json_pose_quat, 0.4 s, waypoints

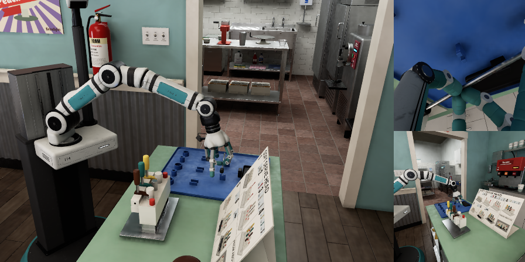R 717 358 84, 31 9 -95, 75 58 30, 3, tips 0 -8 132, 106 -34 135, 6 8 134, -7 8 133, -106 -34 135. Camera 1489 -605 756, -64 66 -39, 72 70 1
{"arm": {"position": [0.717, 0.358, 0.084], "rotation": [0.122, 0.443, 0.881, 0.111], "gripper": 0.003, "thumb": [0.000, -0.008, 0.132], "index": [0.106, -0.034, 0.135], "middle": [0.006, 0.008, 0.134], "ring": [-0.007, 0.008, 0.133], "little": [-0.106, -0.034, 0.135]}}

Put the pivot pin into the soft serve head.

{"arm": {"position": [0.750, 0.271, 0.132], "rotation": [0.074, 0.509, 0.852, 0.093], "gripper": 0.000, "thumb": [0.000, -0.002, 0.126], "index": [0.096, -0.031, 0.141], "middle": [0.001, 0.001, 0.127], "ring": [-0.001, 0.002, 0.126], "little": [-0.098, -0.032, 0.141]}}
